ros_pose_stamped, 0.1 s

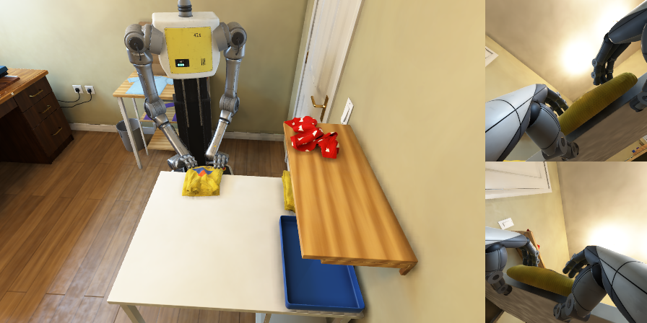R 455 -63 782, 92 38 -8, 8 3 100, 61, tips 12 13 134, 25 89 135, 6 89 135, -11 90 131. L 492 48 781, 97 -24 -8, -8 2 -100, 61, tips 12 -12 134, 25 -89 135, 6 -89 136, -11 -90 132. Base. Camera 1453 -113 1697, -72 22 -65, 26 96 4
right_pose: {position: {x: 0.4551, y: -0.0626, z: 0.7818}, orientation: {x: 0.410, y: 0.611, z: 0.562, w: 0.379}}
right_gripper: {position: 0.0605}
right_thumb: {thumb_x: 0.0123, thumb_y: 0.0125, thumb_z: 0.1340}
right_index: {index_x: 0.0246, index_y: 0.0895, index_z: 0.1355}
right_middle: {middle_x: 0.0062, middle_y: 0.0891, middle_z: 0.1353}
right_ring: {ring_x: -0.0115, ring_y: 0.0895, ring_z: 0.1312}
left_pose: {position: {x: 0.4919, y: 0.0484, z: 0.7811}, orientation: {x: -0.453, y: 0.577, z: -0.535, w: 0.417}}
left_gripper: {position: 0.0606}
left_thumb: {thumb_x: 0.0123, thumb_y: -0.0124, thumb_z: 0.1342}
left_index: {index_x: 0.0249, index_y: -0.0892, index_z: 0.1354}
left_middle: {middle_x: 0.0064, middle_y: -0.0892, middle_z: 0.1356}
left_ring: {ring_x: -0.0113, ring_y: -0.0900, ring_z: 0.1316}
base: {forward: 0.0000, left: 0.0000, turn_left: 0.000}

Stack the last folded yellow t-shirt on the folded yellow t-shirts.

right_pose: {position: {x: 0.4550, y: -0.0625, z: 0.7841}, orientation: {x: 0.408, y: 0.611, z: 0.562, w: 0.380}}
right_gripper: {position: 0.0528}
right_thumb: {thumb_x: 0.0133, thumb_y: 0.0165, thumb_z: 0.1340}
right_index: {index_x: 0.0246, index_y: 0.0845, index_z: 0.1355}
right_middle: {middle_x: 0.0062, middle_y: 0.0841, middle_z: 0.1353}
right_ring: {ring_x: -0.0115, ring_y: 0.0845, ring_z: 0.1312}
left_pose: {position: {x: 0.4917, y: 0.0485, z: 0.7832}, orientation: {x: -0.453, y: 0.580, z: -0.533, w: 0.418}}
left_gripper: {position: 0.0529}
left_thumb: {thumb_x: 0.0133, thumb_y: -0.0164, thumb_z: 0.1342}
left_index: {index_x: 0.0249, index_y: -0.0842, index_z: 0.1354}
left_middle: {middle_x: 0.0064, middle_y: -0.0842, middle_z: 0.1356}
left_ring: {ring_x: -0.0113, ring_y: -0.0850, ring_z: 0.1316}
base: {forward: 0.0000, left: 0.0002, turn_left: 0.000}
